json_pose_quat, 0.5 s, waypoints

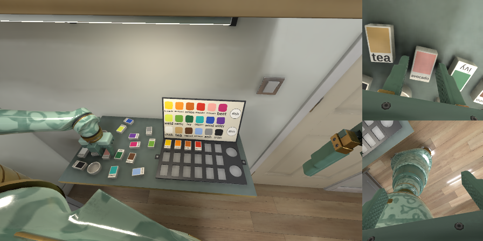R 294 -186 346, 0 0 -100, 0 -100 0, 110. L 270 473 21, 0 0 -100, 41 -91 0, 41. Base. Head 24 46. Camera 112 33 566, 63 28 -72, 41 -91 0
{"right": {"position": [0.294, -0.186, 0.346], "rotation": [0.000, -1.000, 0.000, 0.001], "gripper": 0.110}, "left": {"position": [0.270, 0.473, 0.021], "rotation": [0.000, -0.977, -0.211, 0.001], "gripper": 0.041}, "base": [0.000, 0.000, 0.000], "head": [0.419, 0.802]}

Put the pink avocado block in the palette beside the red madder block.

{"left": {"position": [0.270, 0.473, 0.024], "gripper": 0.001}, "head": [0.417, 0.802]}
